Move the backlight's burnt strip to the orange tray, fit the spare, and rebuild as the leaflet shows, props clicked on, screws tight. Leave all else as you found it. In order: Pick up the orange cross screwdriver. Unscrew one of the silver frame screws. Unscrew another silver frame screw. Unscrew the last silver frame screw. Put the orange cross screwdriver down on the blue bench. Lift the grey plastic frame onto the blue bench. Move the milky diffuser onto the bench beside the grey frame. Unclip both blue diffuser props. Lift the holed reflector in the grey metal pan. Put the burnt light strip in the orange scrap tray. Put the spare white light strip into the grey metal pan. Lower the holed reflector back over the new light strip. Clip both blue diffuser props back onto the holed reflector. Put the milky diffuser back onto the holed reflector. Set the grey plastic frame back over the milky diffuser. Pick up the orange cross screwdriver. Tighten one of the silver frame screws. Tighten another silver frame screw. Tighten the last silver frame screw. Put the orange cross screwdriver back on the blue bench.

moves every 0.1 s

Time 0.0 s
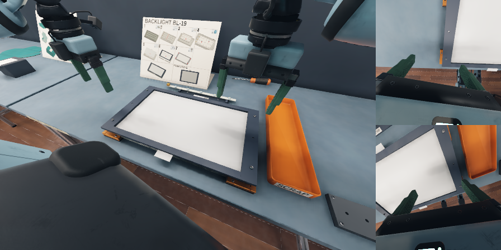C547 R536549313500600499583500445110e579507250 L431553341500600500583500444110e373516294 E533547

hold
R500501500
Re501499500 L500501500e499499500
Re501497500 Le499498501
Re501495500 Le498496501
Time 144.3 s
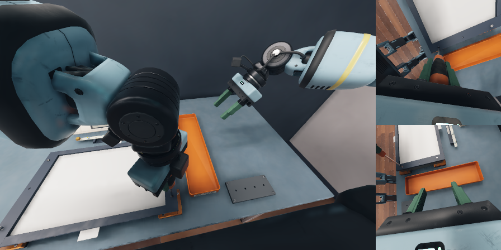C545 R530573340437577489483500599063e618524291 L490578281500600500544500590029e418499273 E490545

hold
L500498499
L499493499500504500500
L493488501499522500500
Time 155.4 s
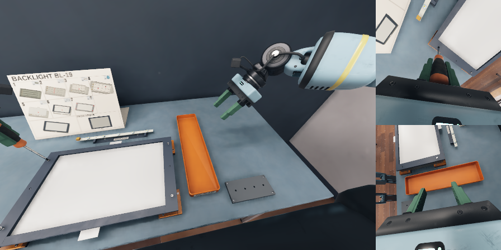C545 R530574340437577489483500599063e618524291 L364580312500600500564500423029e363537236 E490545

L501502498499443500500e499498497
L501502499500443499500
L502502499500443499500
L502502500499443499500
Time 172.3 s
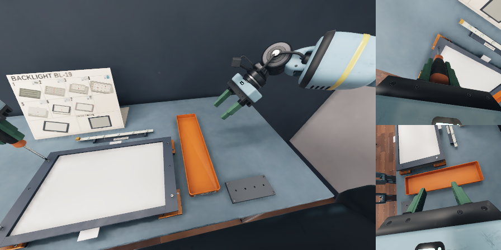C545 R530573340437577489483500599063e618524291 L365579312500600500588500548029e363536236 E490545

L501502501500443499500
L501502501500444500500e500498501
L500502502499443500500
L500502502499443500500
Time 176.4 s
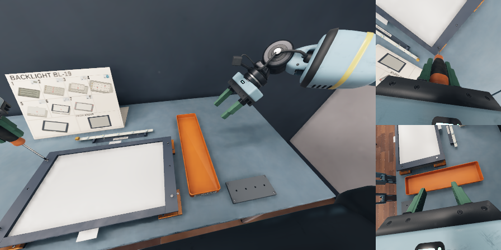C545 R530572339437576489483500599063e619523290 L364578313500600501425500434029e364537237 E490545

L498502498499440499500
L498502498500441499500
L499502498499443500500
L500502498499443500500e499498497
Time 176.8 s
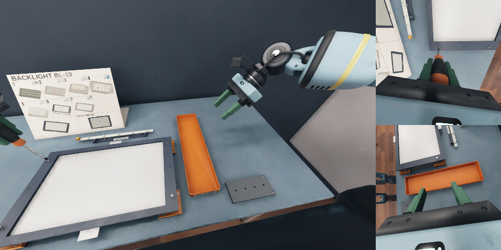C545 R530573340437577489483500599063e618524291 L364579313500600501502501400029e364537237 E490545

L500502498499443500500
L500502498500443500500
L500502498499443500500
L501502499499443499500e500499498
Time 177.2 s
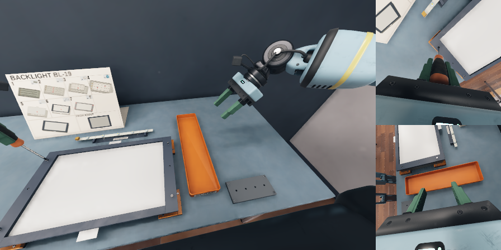C545 R530572339437576489483500599063e619523291 L364578311500600501577500436029e363536235 E490545

L501502499499443500500
L502502499499443500500
L501502499499443500500e500498500
L501502500500443500500
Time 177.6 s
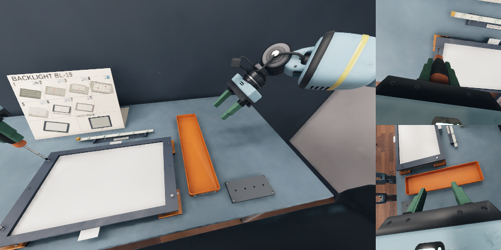C545 R530574340437576489483500599063e618524291 L365580312500600500599500516029e363537235 E490545

L501502500500443499500
L501502501499443499500
L501502502499444500500
L501502502499444500500e501496503
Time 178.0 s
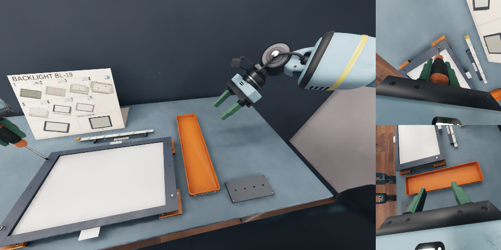C545 R530574340437577489483500599063e618524291 L366580312500600501553499585029e363538236 E490545

L500502502499443500500
L499502502500442499500
L499502502500442499500
L499499501499456500500
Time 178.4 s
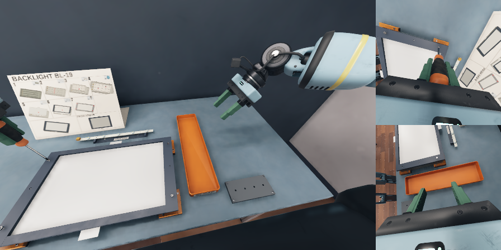C545 R530574340437577489483500599063e618524291 L366580313501600501469499595029e364537237 E490545

L500495501499480500500
L500493499500511500500e500495500
L500494498500540501500e500495498
L500497497500554501500e500499499
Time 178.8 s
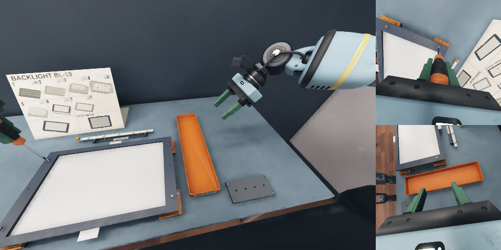C545 R530573340437577489483500599063e619524291 L366577313500600500469500595029e364535236 E490545

L500499498500557500500
L499501498500557500500
L499501498500556501500
L499500499501556501500e499499498
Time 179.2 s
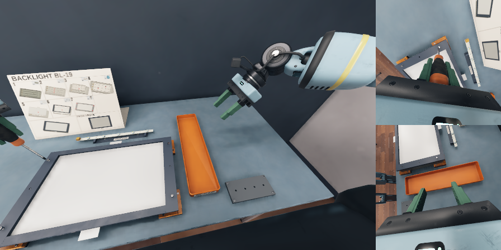C545 R530573340437577489483500599063e618524291 L366578312500600500560500580029e364537236 E490545

L498500499500557500500
L498500499500557500500
L498500500500557500500
L498501500500557501500e500498500
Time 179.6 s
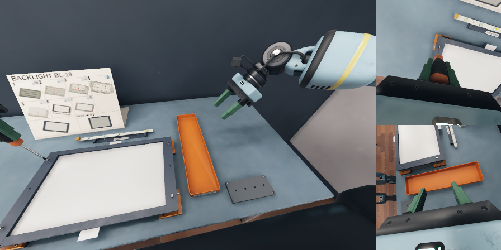C545 R530573340437577489483500599063e619524291 L365577311500600500600500507029e363537236 E490545

L498500501501556501500
L499499501501556500500
L499501501500557500500
L499501502500557501500e501499503
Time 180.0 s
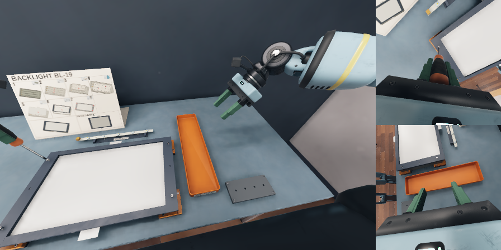C545 R530573340437577489483500599063e618524291 L364578312500600500571500430029e363537236 E490545

L499500502500557501500
L499499502501557501500
L500501502501556501500e500500502
L500500502500556500500
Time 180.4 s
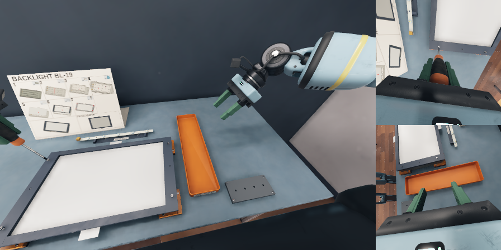C545 R530574340437577489483500599063e618524291 L364578313500600500504500400029e364537237 E490545

L501500502500558500500
L501500502501559501500e500499500
L501501501501559501500
L502500501500557500500
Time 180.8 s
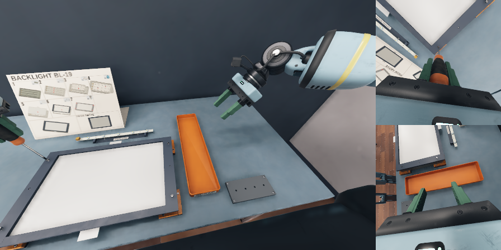C545 R530573340437577489483500599063e619524291 L364578313500600500426500433029e364537237 E490545

L502503501500539500500
L501506501500516500500
L500505500
hold
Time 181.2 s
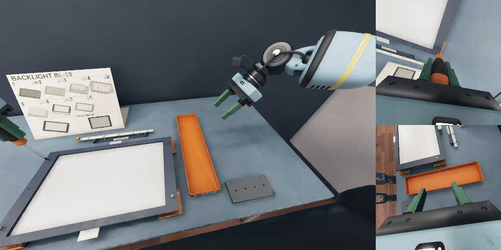C545 R530573340437576489483500599063e618523291 L365579314500600500404500473029e364538238 E490545

hold
L498502499500476500500e499498497
L498502499500452500500
L498502498500443500500
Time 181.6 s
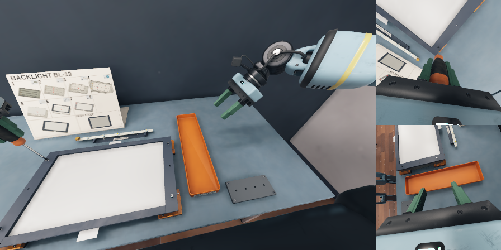C545 R530572340437576489483500599063e618523291 L364578313500600501425500434029e364537237 E490545

L498502498499442499500
L498502498499442499500e500497499
L498502498499442499500
L499502498499442500500
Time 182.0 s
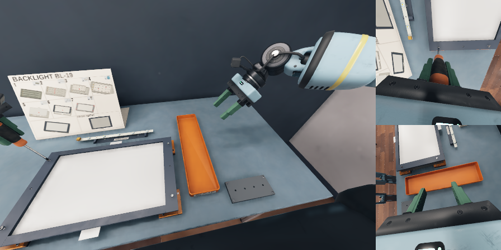C545 R530574340437576489483500599063e618524291 L364580313501600500501500400029e364538237 E490545

L500502498499442500500
L500502498499442500500e499499497
L500502498500442500500
L501502498500442500500
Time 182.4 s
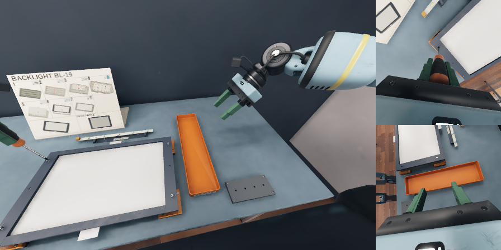C545 R530573340437576489483500599063e618524291 L364579312500600501577500436029e363537236 E490545

L501502498499443500500
L501502499499443499500e500497500
L501502499499443500500
L501502500499443500500
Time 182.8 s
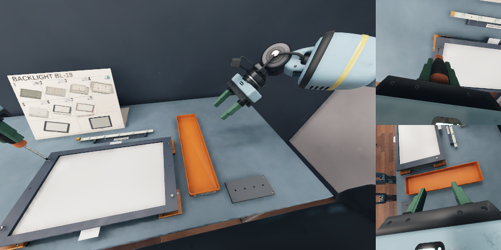C545 R530574340437576489483500599063e618524291 L365580312500600501599500516029e363537236 E490545

L501502500499442500500
L501502501499442500500
L501502501499443500500e500498500
L501502501500443500500
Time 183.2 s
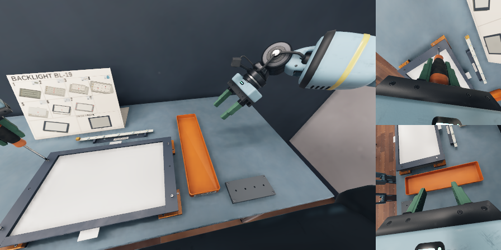C545 R530573340437576489483500599063e618524291 L366579312500600500560500580029e363536236 E490545

L501502501500443500500
L500502502499443499500e501498502
L499502502499443499500
L499502502499443500500
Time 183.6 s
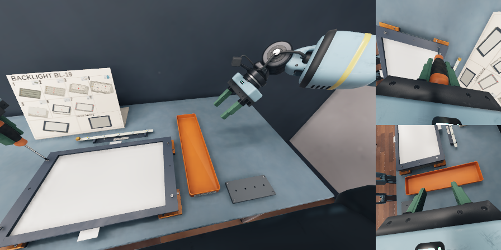C545 R530573340437577489483500599063e618523291 L366579313500600501469500595029e364536236 E490545

L499502502499443500500
L498502502499443499500e501497502
L498502501500447499500
L498502500500467500500
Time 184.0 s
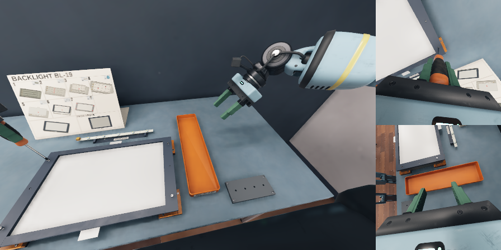C545 R530573340437577489483500599063e618524291 L365579314500600501411500545029e364536237 E490545

L499502500500488500500
hold
hold
L499498500
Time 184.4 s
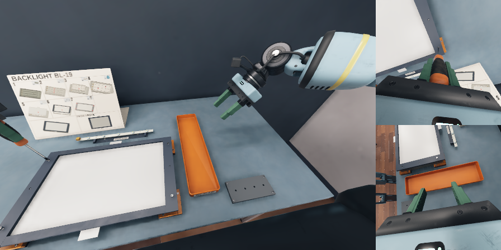C545 R530573340437577489483500599063e618524291 L365579314500600501409500541029e364536237 E490545

L500492500
L504481501500503501500
L512475501500509501500
L531480504500522500500
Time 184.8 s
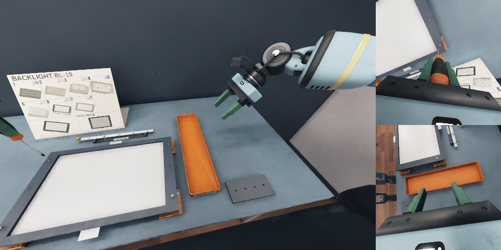C545 R530573340437577489483500599063e618524291 L369572314500600501413500550029e365534238 E490545

L549490508499535500500e506493514
L559497510499542501500e509493519
L561499510500543500500e511495521
L562499510500544500500e514495524
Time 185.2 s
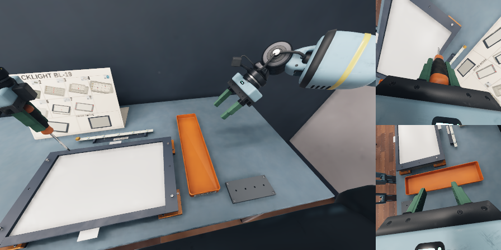C545 R530573340437577489483500599063e618523291 L391570317500600500452500588029e369531246 E490545

L562500510500544500500
L562500510500544500500
L562501510500544500500
L562500510500544500500e527497533
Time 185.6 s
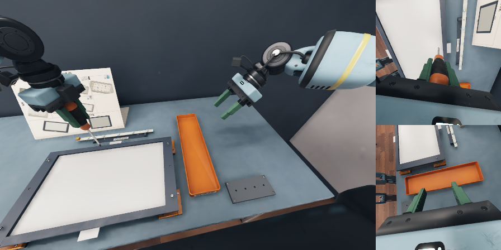C545 R530573340437577489483500599063e618523291 L418570322499600500517500599029e377530259 E490545

L563500510500544500500e530496532
L562499510500544500500e534496532
L562499510500545499500e537497531
L562502510500544499500e539499529
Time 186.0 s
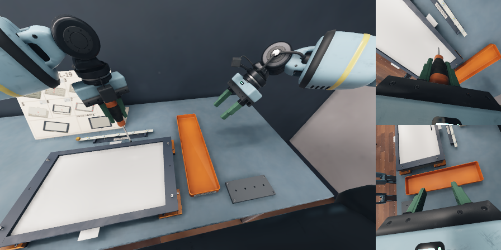C545 R530573340437577489483500599063e618524291 L449570327500600500580500560029e392528273 E490545

R498500500 L562503510502542496500e536505525
R487501498 L558512509507535483500e514520513
R472501495 L550520509510525468500e488539499
R454502492 L535524507510513459500e470553486
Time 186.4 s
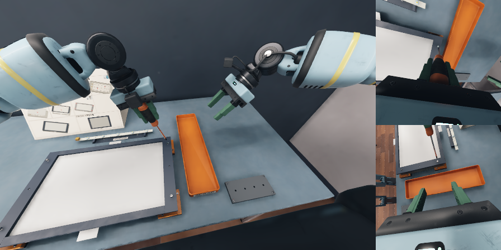C545 R522573339437576489483500599063e615522293 L473576331532594506593467516029e399536279 E490545

R443504491 L522523505508503457500
R439504490 L513516504506499465500
R440504490 L507511502504498476500
R447507491 L504505501503499488500
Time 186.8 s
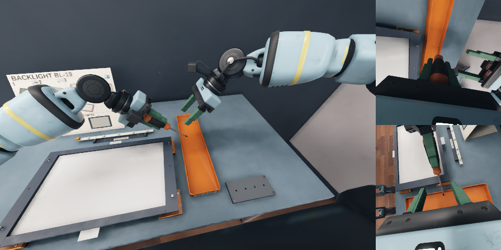C545 R496575335437577489483500599063e599519302 L479583332570570512569429512029e389557271 E490545

R455512492 L500502500501499496500
R468516495
R479519497
R485519497 L500500500
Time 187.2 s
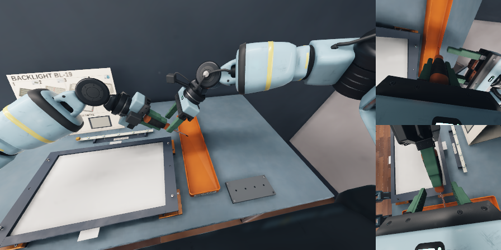C545 R484582333437577489483500599063e586520307 L479583332571569513568428512029e388559270 E490545

R487516497
R492510499
L500500500
hold
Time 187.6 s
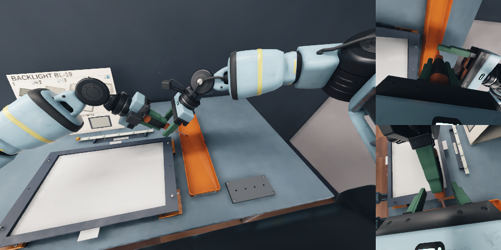C545 R480586332437577489483500599063e583522308 L479583332571569513568428512029e388559270 E490545

hold
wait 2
R500500500500500500460
R500500500500500500460
R500500500500500500460
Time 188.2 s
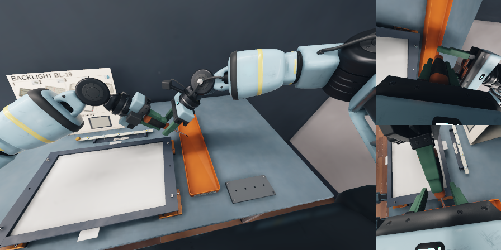C545 R480586332437577489483500599047e583522308 L479583332571569513568428512029e388559270 E490545

R500500500500500500460
R500500500500500500467
hold
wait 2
L500500501500500500535
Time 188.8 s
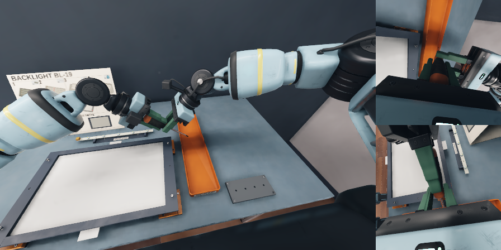C545 R480586332437577489483500599026e583522308 L479583332571569513568428512029e388559270 E490545

hold
hold
hold
R500499500
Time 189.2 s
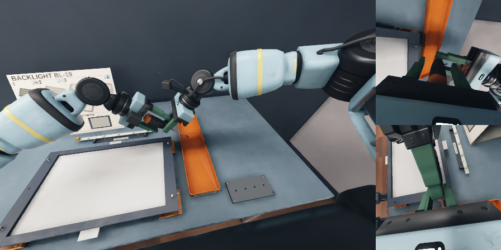C545 R480586332437577489483500599026e583522308 L479583332571569513568428512064e388559270 E490545

hold
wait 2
L496496499
L490490497
L481482496
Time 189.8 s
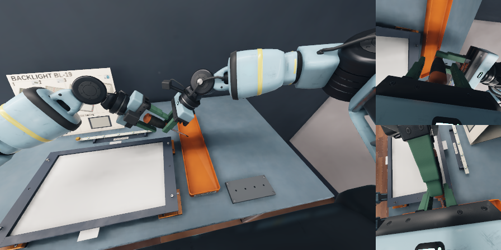C545 R480586332437577489483500599026e583522308 L477581332571569513568428512064e387558269 E490545

L474475495
L470470494
L471471494500501500500e485485487
R507501501500499500500 L475476495
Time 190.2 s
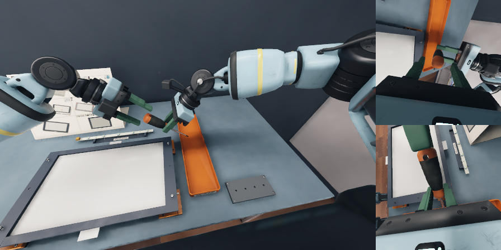C545 R480586332437577489483500599026e583522308 L465569329571569513568428512064e381553264 E490545

R519504502501497499500 L482482497
R532508502504491497500 L489489498
R541511499508483493500e519501495
R545513497510477490500
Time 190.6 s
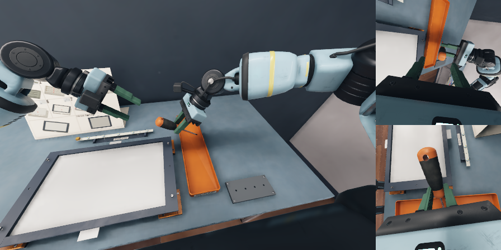C545 R493589332443581486469495595026e590523307 L459564328571569513568428512064e378551262 E490545

R545513497511474489500
R545515497512473488500
R546514498512473488500
R546514497512473488500 L500499500
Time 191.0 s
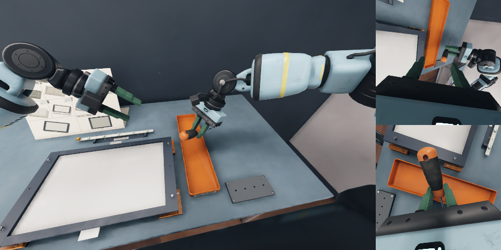C545 R513596331464591482433488574026e597523304 L460564329571569512568428512064e378551262 E490545

R546513498512473488500
R546513499513473488500e514493491
R545513499512473489500e515493490
R544516499512474489500e518499490
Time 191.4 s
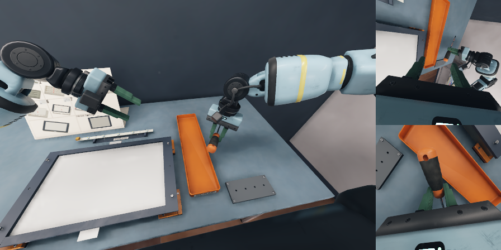C545 R533601330486598489408491539026e604521300 L460564328571569512568428512064e379551262 E490545

R542521500511475489500e520510492
R532530500508481491500e515518497
R517536501505490495500e506519503
R506535501503496498500e501523504
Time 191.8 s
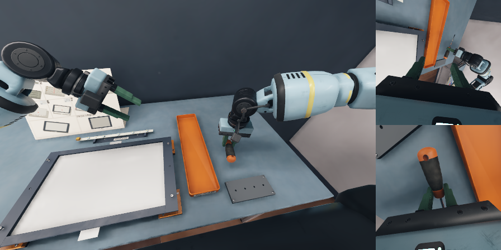C545 R546613330500600499401500511026e609527299 L460564329571569513568428512064e378551262 E490545

R502529500e501522504
R500520500
R500515500
R500510500
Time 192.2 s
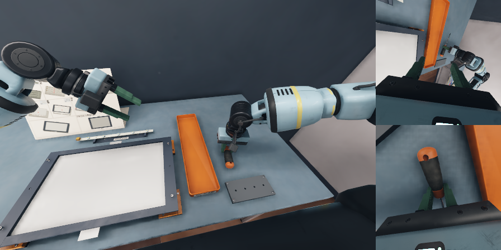C545 R547624330500600500400500510026e609534300 L460564329571569512568428512064e378551262 E490545

hold
hold
hold
R500500500
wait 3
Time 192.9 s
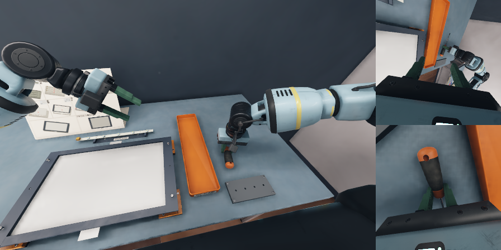C545 R547624330500600500400500510026e609535300 L460564329571569512568428512064e378551262 E490545

R500500501500500500536 L502510496499500505497
L505523492498500512497
R500500500 L508535487497500519500
R500498500 L510542484496499525500
